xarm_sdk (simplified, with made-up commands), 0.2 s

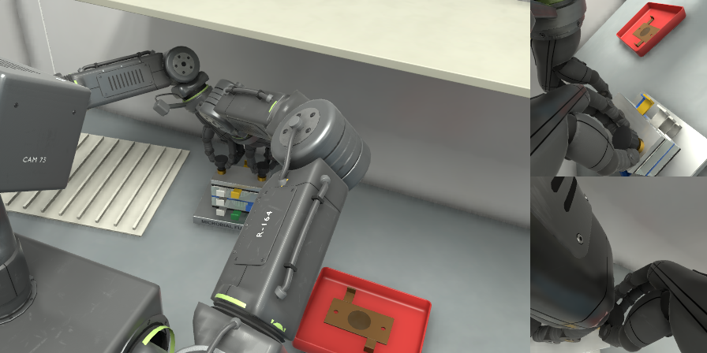R 627 -44 929, 0 0 -100, 88 -47 0, 22, tips 13 22 104, 21 57 105, 4 56 105, -8 36 47, -18 35 43. L 615 38 926, 0 1 -100, 0 100 1, 23, tips 14 -20 105, 20 -56 106, 5 -56 105, -9 -36 47, -18 -35 43. Base. Camera -169 -349 1575, 74 27 -62, 38 -92 4
right.set_servo_cartesian([627.4, -44.3, 929.4, 179.8, -0.1, 62.1])
right.set_gripper_position(236)
right.move_thumb(13.2, 21.8, 104.4)
right.move_index(20.7, 57.2, 105.4)
right.move_middle(4.3, 56.5, 105.2)
right.move_ring(-8.1, 35.7, 47.2)
right.move_little(-18.2, 35.0, 42.6)
left.set_servo_cartesian([614.7, 37.8, 926.5, 179.7, -0.3, -180.0])
left.set_gripper_position(243)
left.move_thumb(14.0, -20.3, 104.6)
left.move_index(20.2, -56.0, 105.9)
left.move_middle(5.5, -55.9, 105.2)
left.move_ring(-8.9, -36.0, 47.2)
left.move_little(-18.5, -35.5, 42.8)
base.move(0.0, 0.0, 0.0)

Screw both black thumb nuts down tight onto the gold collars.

right.set_servo_cartesian([627.7, -44.7, 926.4, 180.4, 0.0, 84.6])
right.set_gripper_position(265)
right.move_thumb(13.2, 19.9, 104.4)
right.move_index(20.6, 58.6, 105.3)
right.move_middle(4.3, 58.5, 105.2)
right.move_ring(-8.2, 34.9, 48.0)
right.move_little(-17.9, 35.0, 42.5)
left.set_servo_cartesian([616.4, 38.3, 926.5, 179.2, -0.2, -157.5])
left.set_gripper_position(273)
left.move_thumb(14.0, -18.3, 104.6)
left.move_index(20.2, -58.0, 105.9)
left.move_middle(5.5, -57.9, 105.1)
left.move_ring(-9.1, -36.3, 47.1)
left.move_little(-18.2, -35.5, 42.8)
base.move(0.1, 0.0, 0.0)
